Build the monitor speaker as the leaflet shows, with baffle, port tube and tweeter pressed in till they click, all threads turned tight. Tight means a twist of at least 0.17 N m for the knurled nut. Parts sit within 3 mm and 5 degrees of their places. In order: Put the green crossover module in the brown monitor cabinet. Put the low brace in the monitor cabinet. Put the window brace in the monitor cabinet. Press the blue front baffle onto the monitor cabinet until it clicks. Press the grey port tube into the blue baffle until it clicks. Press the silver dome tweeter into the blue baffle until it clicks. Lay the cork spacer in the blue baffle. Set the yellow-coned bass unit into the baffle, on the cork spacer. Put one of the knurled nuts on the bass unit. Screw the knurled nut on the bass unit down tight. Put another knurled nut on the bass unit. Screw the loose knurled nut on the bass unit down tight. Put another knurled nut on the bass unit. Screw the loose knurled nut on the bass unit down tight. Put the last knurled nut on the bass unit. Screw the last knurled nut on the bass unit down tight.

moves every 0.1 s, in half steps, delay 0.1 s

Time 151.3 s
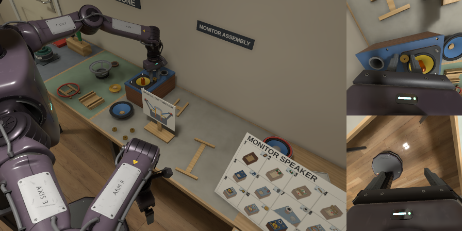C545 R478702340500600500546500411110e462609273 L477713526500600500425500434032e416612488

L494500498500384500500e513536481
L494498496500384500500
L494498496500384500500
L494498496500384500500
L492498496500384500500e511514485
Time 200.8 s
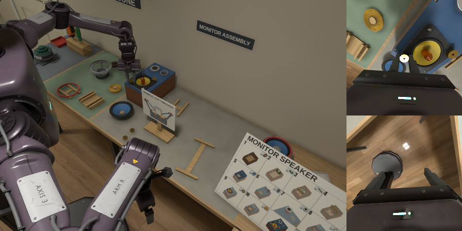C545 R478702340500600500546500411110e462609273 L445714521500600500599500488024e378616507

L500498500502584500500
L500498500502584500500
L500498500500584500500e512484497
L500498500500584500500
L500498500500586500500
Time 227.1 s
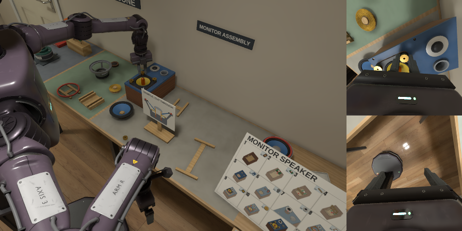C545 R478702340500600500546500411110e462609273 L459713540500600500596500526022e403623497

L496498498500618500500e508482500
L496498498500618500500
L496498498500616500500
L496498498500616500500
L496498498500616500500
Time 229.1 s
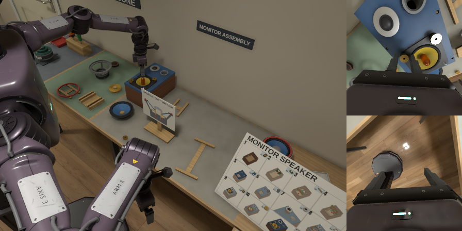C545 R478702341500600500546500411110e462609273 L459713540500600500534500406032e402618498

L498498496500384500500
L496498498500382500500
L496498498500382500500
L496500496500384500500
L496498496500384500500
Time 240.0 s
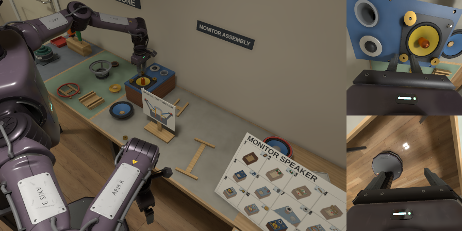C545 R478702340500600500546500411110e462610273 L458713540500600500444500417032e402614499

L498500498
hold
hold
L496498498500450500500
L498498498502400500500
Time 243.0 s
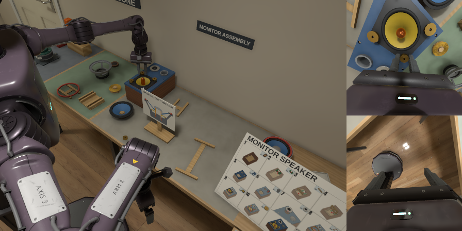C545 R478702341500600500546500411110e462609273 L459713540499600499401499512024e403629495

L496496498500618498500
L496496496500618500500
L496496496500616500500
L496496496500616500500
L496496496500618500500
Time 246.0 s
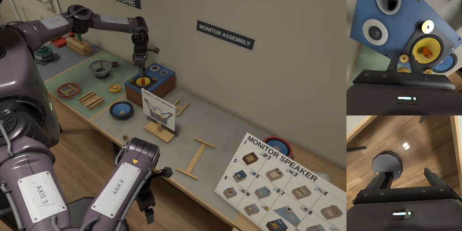C545 R478702341500600500546500411110e462609273 L459713540500600500496500400032e402617498

L496498496500386500500
L496498498500386500500
L496500498500386500500
L498498496500388500500
L496498496500388500500
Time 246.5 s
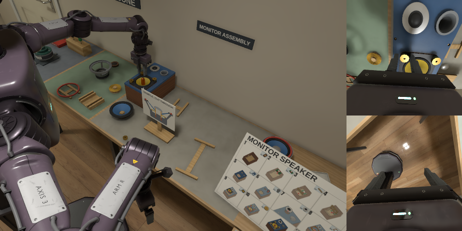C545 R478702341500600500546500411110e462609273 L459713540500600500587500450032e402621498

L498498496500386500500
L496498496500386502500
L498498496500386500500
L496498496500386500481
L494498498500386500500
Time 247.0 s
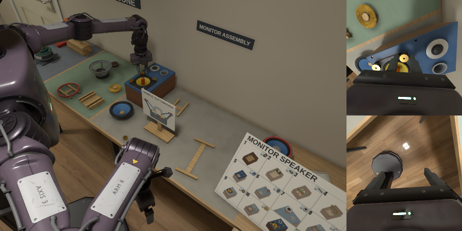C545 R478702341500600500546500411110e462609273 L459713540500600500584500554032e402625497

L496498496500394500500
L494498496500436500500
L496498496500478500500
hold
hold
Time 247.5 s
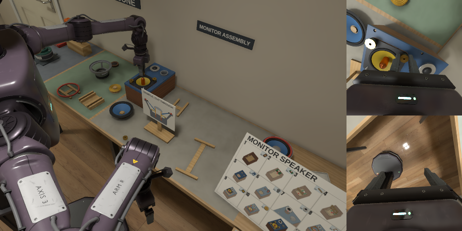C545 R478702341500600500546500411110e462609273 L459713540500600500527500596022e402626496

hold
hold
L496498496500536500500
L496498496500572500500
L496498496500584500500
L496498496500584500500
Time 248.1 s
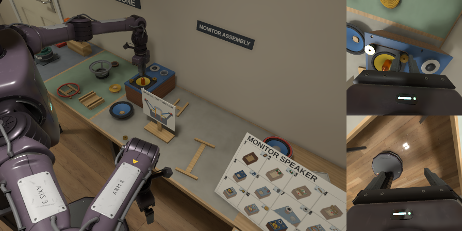C545 R478702341500600500546500411110e462609273 L459714540500600500552500586022e402626496

L496498496500584500500
L496498496500584500500
L496498496500584500500
L496498496500584500500e506484498
L496498496500584500500
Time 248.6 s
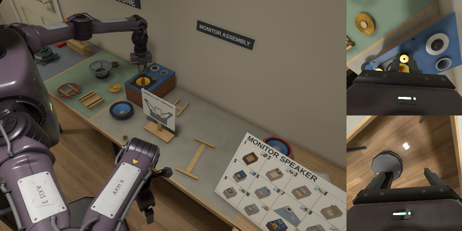C545 R478702341500600500546500411110e462609273 L459714540500600500598500522022e403624497

L496498496500584500500
L496498496500584500500
L496498496500584500500
L496498496500584500500
L496498496500584500500
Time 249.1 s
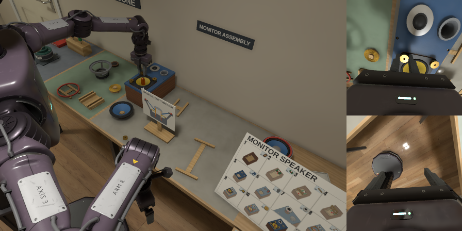C545 R478702341500600500546500411110e462609273 L459714540500600500583500444022e402620498

L496498496500584500500
L496498496500580500500
L496498496500562500500
L496498498500494500500
hold
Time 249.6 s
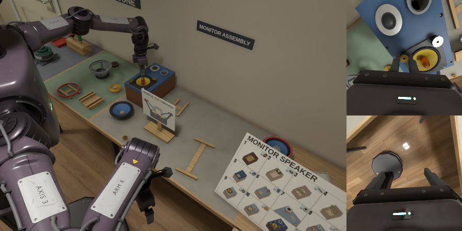C545 R478702341500600500546500411110e462609273 L459714540500600500527500404022e402618498

hold
hold
hold
L496498498500508500500
L496498498500518498500
L498498498502526498500
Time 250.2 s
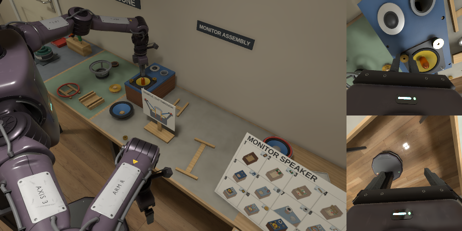C545 R478702340500600500546500411110e462609273 L459714540500600500535500406022e403618498

L496498498502528500500
L496498498500520500500
hold
hold
L496498498500504500512
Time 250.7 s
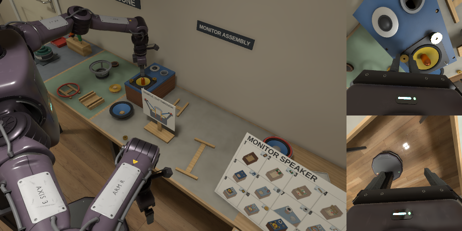C545 R478702340500600500546500411110e462609273 L459714540500600500521500402022e402618498

hold
hold
hold
hold
hold
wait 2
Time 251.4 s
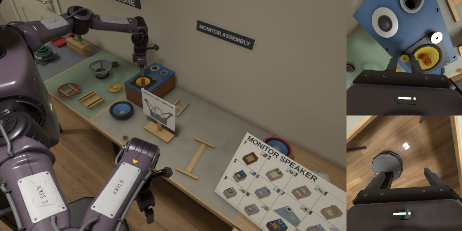C545 R478702341500600500546500411110e462609273 L459714540500600500519500402034e402617498

L496474492
L491454484500500500510
L478450459
L465456429
L456472406
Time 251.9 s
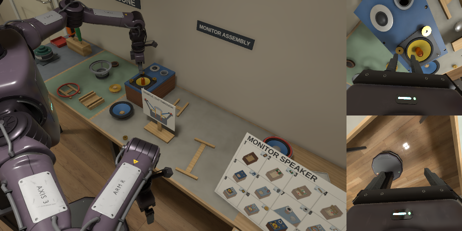C545 R478702341500600500546500411110e462609273 L456705533500600500519500402037e394612503

L451490390
L453498384
L459500382
L467502379e480502503
L475502379
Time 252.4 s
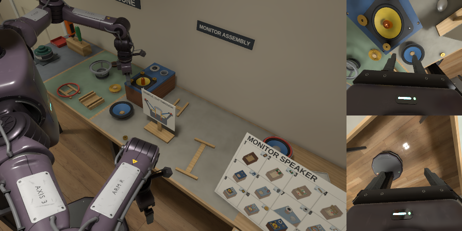C545 R478702341500600500546500411110e462609273 L444703503501600501519501402044e374611508

L483500379
L491500376500498500500e540490496
L500500376e566488489
L509500377e581486484
L509512379e589494476
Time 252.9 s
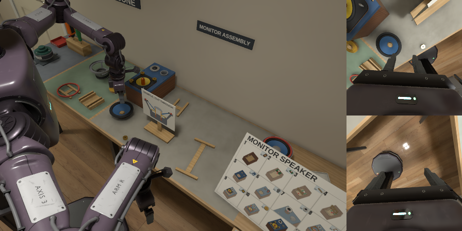C545 R478702341500600500546500411110e462609273 L441703470501600501520501402044e381610507

L509528389e589514468
L506562418e573536469
L502592448498500500500
L499604478
L498598496e511562483
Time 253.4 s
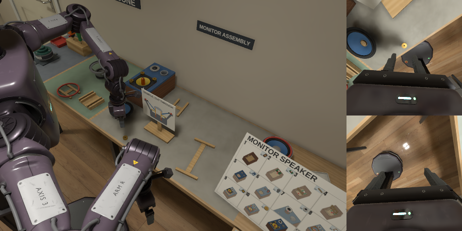C545 R478702340500600500546500411110e462609273 L443719446500600501520501402044e402616499

L498574504
L496550504
L498524500
L498506500
hold
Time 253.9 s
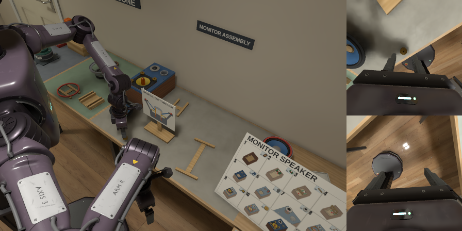C545 R478702340500600500546500411110e462609273 L443734447500600500520500402044e403626496

hold
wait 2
L498498502
L500498504
L500500504
hold
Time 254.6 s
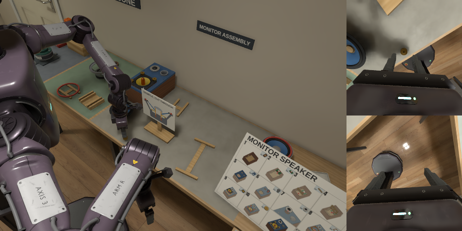C545 R478702340500600500546500411110e462609273 L444734447500600500520500402044e403626496

hold
L496514500
L496530500
L498536502
L498534502
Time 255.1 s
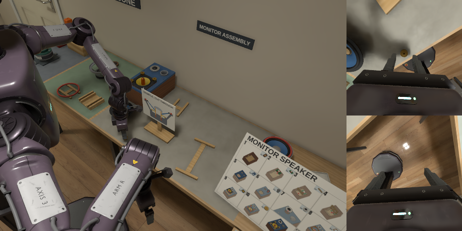C545 R478702340500600500546500411110e462609273 L444739447500600500520500402044e403628495

L496532502
L498526500
L498514500
hold
hold
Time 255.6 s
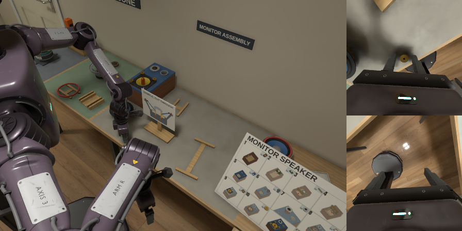C545 R478702340500600500546500411110e462609273 L444746447500600500520500402044e404632493

L496498500500500500469
hold
hold
hold
hold
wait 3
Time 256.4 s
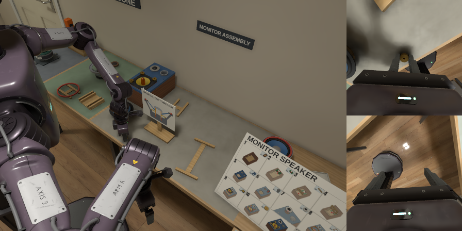C545 R478702340500600500546500411110e462609273 L444745447500600500520500402024e404632493

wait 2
L498478502
L498452502
L500426500
L498408498
L498392500
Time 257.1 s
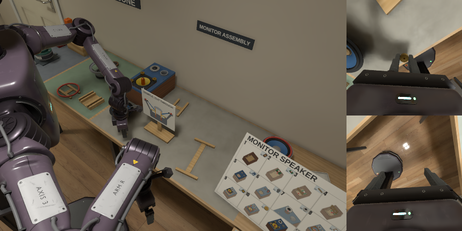C545 R478702340500600500546500411110e462609273 L444736448500600500520500402024e403627496

L496386504e491438516
L495388520e481432519
L494398542500498502500e469426521
L491430574500494502500e447442524
L492462600500492500500e429468527
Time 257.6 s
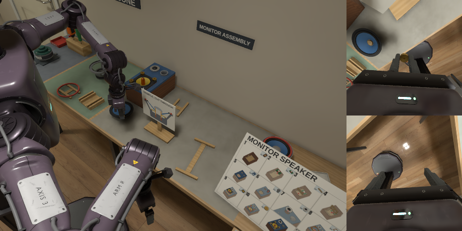C545 R478702340500600500546500411110e462609273 L443706452500600500520500402024e397610502

L497486614498490500500e433488521
L505496618500490500500e452494512
L521500615500490500500e478494505
L539500608502490500500
L556498600502490500500
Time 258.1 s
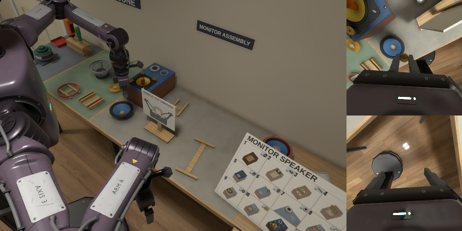C545 R478702341500600500546500411110e462609273 L445701482500600499529499404024e381605507

L564500591502490500500
L562510579502492500500
L551520564500494498500
L528530537500496498500
L507534514
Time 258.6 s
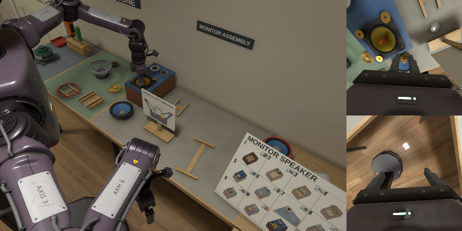C545 R478702340500600500546500411110e462609273 L462704506499600499537500407024e393607503

L498522502
L498506498
hold
hold
hold
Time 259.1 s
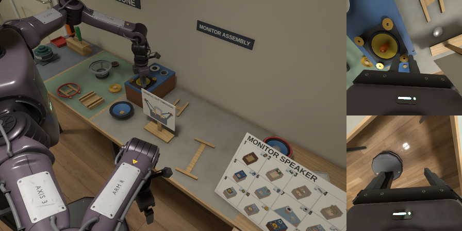C545 R478702340500600500546500411110e462609273 L463709508500600500538500407024e395609502

hold
hold
hold
L496498498
hold
hold
